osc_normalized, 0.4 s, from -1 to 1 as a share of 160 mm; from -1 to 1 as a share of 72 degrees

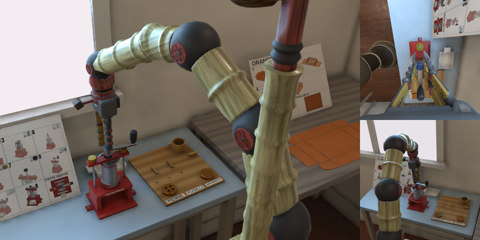R 691 22 263, 0 -1 -100, 98 -22 0, 20. Camera -304 641 1118, 61 -57 -55, -67 -74 3

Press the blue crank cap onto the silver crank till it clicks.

[-0.015, -0.005, -0.055, 0.000, 0.000, 0.000, 1.00]
